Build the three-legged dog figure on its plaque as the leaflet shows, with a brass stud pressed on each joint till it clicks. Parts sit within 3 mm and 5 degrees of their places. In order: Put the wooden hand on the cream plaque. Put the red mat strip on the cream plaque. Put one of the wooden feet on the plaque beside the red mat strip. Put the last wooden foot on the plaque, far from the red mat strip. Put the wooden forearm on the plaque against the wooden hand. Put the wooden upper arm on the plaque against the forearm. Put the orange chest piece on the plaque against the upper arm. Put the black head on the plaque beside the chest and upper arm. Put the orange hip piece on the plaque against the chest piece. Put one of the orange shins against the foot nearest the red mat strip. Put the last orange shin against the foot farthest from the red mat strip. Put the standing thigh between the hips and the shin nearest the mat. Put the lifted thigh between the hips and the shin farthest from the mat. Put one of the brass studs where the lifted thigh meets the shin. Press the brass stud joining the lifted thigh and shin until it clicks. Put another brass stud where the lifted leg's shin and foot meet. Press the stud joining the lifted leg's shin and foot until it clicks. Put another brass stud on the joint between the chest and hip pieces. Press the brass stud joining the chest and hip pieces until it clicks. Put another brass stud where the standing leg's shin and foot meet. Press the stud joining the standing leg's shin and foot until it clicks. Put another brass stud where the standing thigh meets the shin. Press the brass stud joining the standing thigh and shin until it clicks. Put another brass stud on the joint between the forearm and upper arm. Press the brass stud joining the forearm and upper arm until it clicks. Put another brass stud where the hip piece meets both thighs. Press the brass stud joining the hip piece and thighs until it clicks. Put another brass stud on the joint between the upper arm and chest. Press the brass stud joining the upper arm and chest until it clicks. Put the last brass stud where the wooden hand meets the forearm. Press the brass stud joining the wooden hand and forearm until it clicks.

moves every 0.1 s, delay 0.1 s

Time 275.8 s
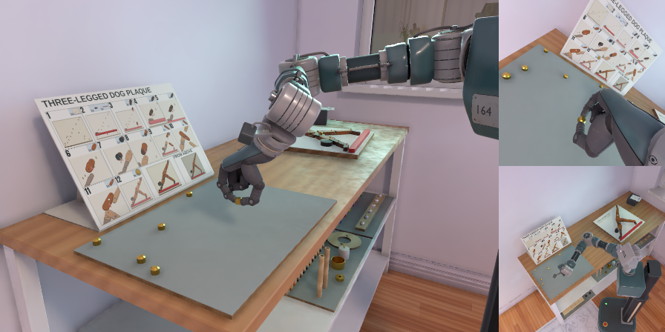C518 R497576426500600500423500564004t518533606i518559608m507544564r490541558l478541552e531519487

R518503578501508500500e541492581
R519503580501509499500e550490580
R519502582501509499500e559486577
R520502583501509499500e568484572
R521501585501509500500
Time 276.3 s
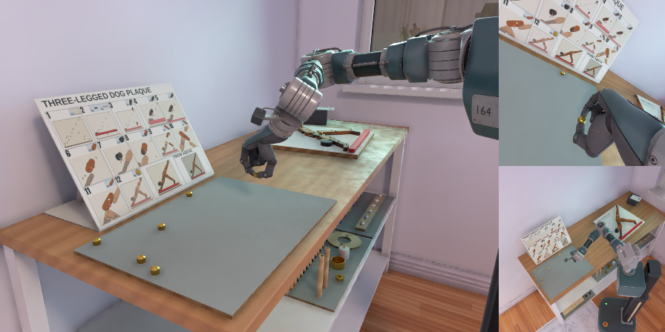C518 R508577468500600500434500575004t518533606i518559608m507544564r490541558l478541552e553515521

R524501586500509500500
R528502586501509500500
R531501585501510499500
R535501584501510499500e596476528
R539501583500510500500
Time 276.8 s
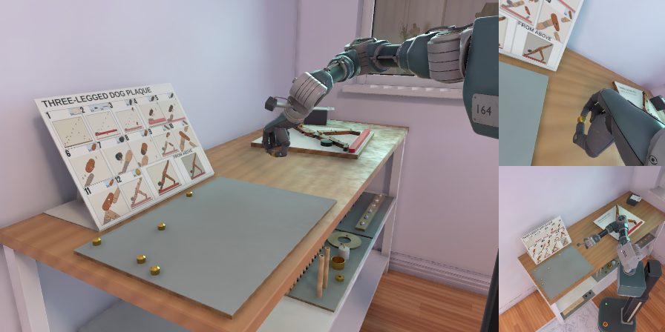C518 R523577512500600500447500585004t518533606i518559608m507544564r490541558l478541552e592505542

R543501581500510500500
R546501579501510500500
R548501576501509500500e576478490
R550501573501509500500e568482486
R551500570500509500500e558484483
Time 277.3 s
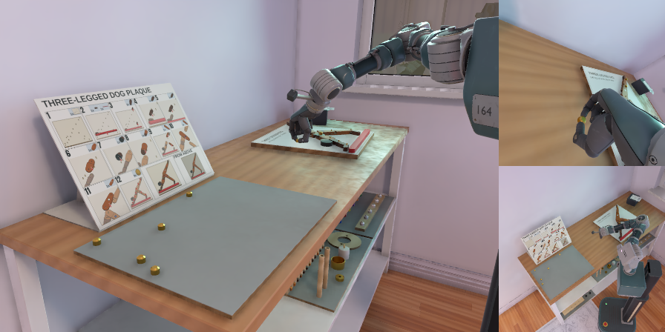C518 R547577552500600500461500592004t518533606i518559608m507544564r490541558l478541552e630495541

R551500568500509500500e548485483
R551501566501509500500e536490485
R549501564501509500500e526493488
R547501562500508500500e516496492
R545500559500508500500e508499496
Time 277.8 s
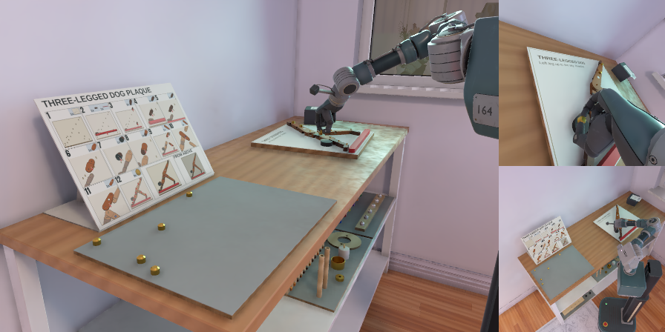C518 R573577587500600500476500597004t518533606i518559608m507544564r490541558l478541552e647489534

R544500557501508500500e503502499
R543501554500508499500e497507503
R541501552500507500500
R538501549500507500500
R537502547501506500500
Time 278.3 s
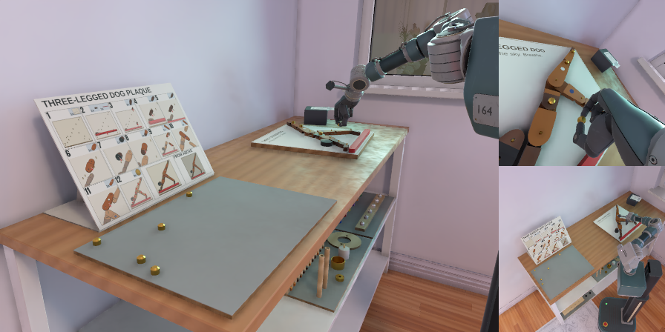C518 R595577616500600499489501599004t518533606i518559608m507544564r490541558l478541552e647489534

R533503541501506500500
R528506533500505500500
R520509523500504499500
R511513512
R505512503
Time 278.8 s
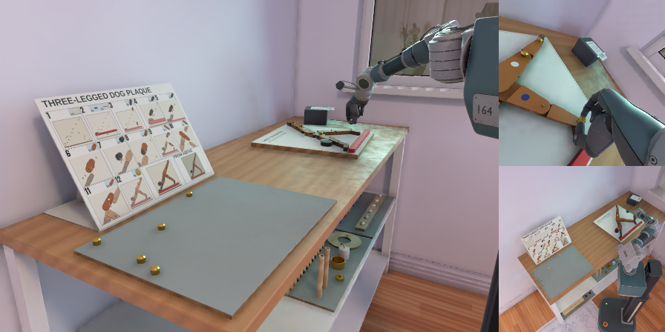C518 R608580633500600499496501600004t518533606i518559608m507544564r490541558l478541552e643497537

R501506498501501500500
hold
hold
hold
R499503496
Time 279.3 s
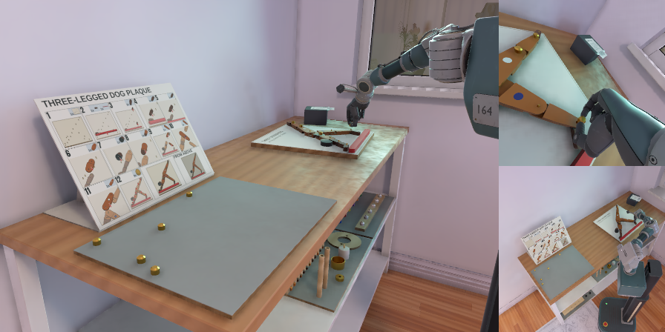C518 R608582634500600500496500600004t518533606i518559608m507544564r490541558l478541552e643499537

R500505496
R500505496
R500504496
R499505495
R499506495
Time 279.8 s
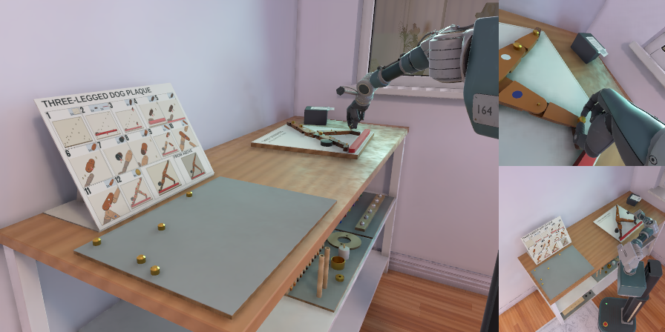C518 R609585634500600500496500600004t518533606i518559608m507544564r490541558l478541552e642500537

Rt499502499i501495498r500501499l500501500
hold
hold
hold
Rt500501500i500498499
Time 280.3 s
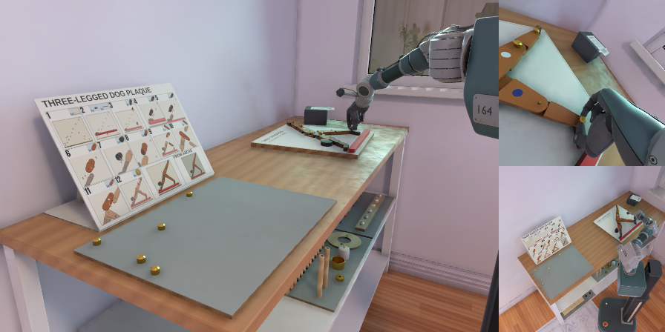C518 R609586634500600500496500600004t517533606i518558608m507544564r490542557l478542552e642501538

Rt501500500i500500501
Rt500499500i500501500
Rt500498500i500502500
Rt500497500i500502500
Rt500497500i500503500
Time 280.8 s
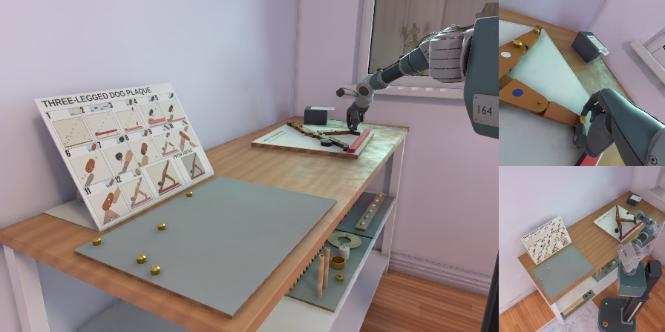C518 R609586634500600500496500600007t518531607i518561608m507544564r490542557l478542552e642501538

R499500495500500500500t499496500i499505500m500499504r500500502l500500502
Rm500500506r500499504l501498505
Rt500498500m500500506
Rm500500505r500497504l500500503
R499498495m500500504r500498503l500500502
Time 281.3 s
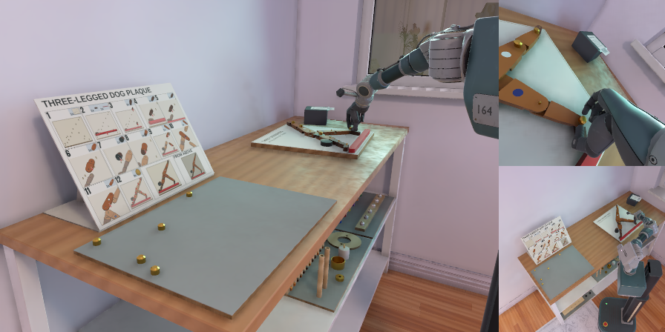C518 R609586634500600500496500600013t517527606i517566608m507543571r490541562l479540557e642501538

R499495495r500499503l500499502
R500492495t500501500l501499502
R500489494r500500502
R500488489496501499500r500501501
R500488481491500499500r500501501
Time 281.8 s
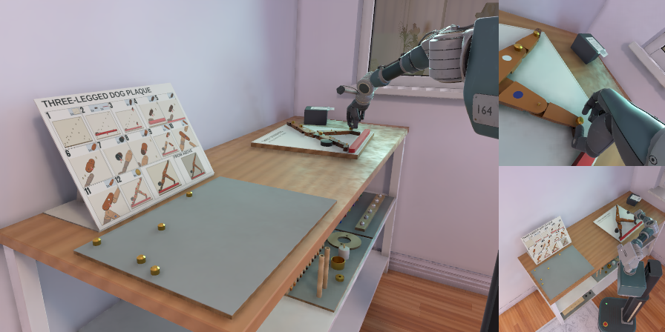C518 R609582633500600498497502600012t517528606i517566608m507544574r490539565l479539559e643499537

R499491475488500499500
R500496475488500499500
R499501481491500499500
R499504489
R499505495
